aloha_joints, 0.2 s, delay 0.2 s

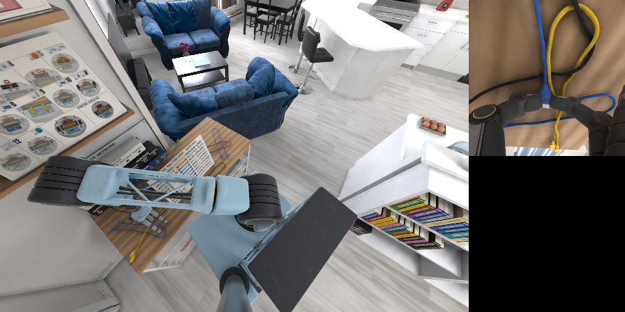R joints -50 70 -13 97 -120 -29 -40, 500 449 833, -18 14 -97, -87 -48 9, 9, tips 0 -19 158, 30 124 158, 0 14 160, -30 124 158. Torso joints 760. Base. Camera -7 158 1898, 41 -35 -84, -65 -76 0
[-0.871, 1.221, -0.219, 1.688, -2.088, -0.502, -0.703, 0.06, 0.000, -0.019, 0.158, 0.030, 0.124, 0.158, 0.000, 0.014, 0.160, -0.030, 0.124, 0.158, 0.760, 0.000, 0.000, 0.000]

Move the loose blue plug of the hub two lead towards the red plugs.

[-0.872, 1.218, -0.221, 1.690, -2.089, -0.504, -0.701, 0.00, 0.000, -0.015, 0.156, 0.030, 0.116, 0.164, 0.000, 0.007, 0.157, -0.030, 0.116, 0.164, 0.760, 0.000, 0.000, 0.000]
